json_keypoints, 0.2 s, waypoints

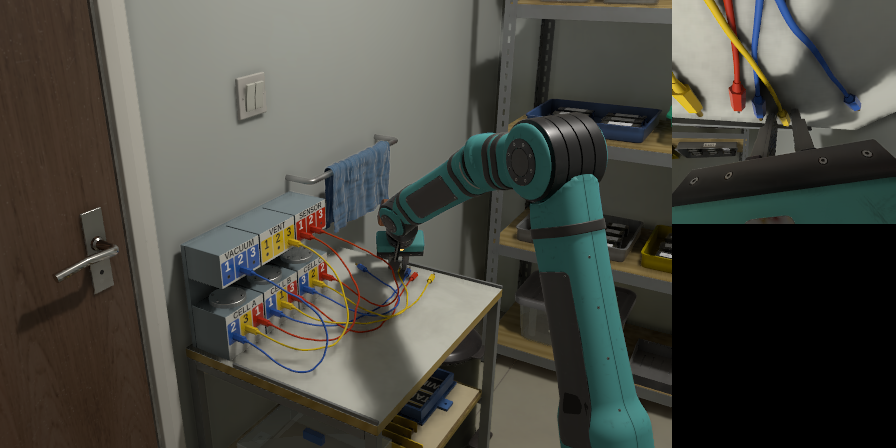R 844 -269 16, 43 -33 -84, 61 79 0, 20. Base. Camera -283 763 769, 74 -55 -39, -61 -79 -2
{"arm": {"points": [792.9, -229.1, 117.0, 831.7, -285.0, 16.1, 856.5, -253.0, 16.0]}, "base": [0.0, 0.0, 0.000]}

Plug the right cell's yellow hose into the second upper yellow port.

{"arm": {"points": [792.2, -228.7, 115.8, 837.5, -277.4, 15.4, 850.5, -260.7, 15.4]}, "base": [-0.1, 0.0, 0.000]}
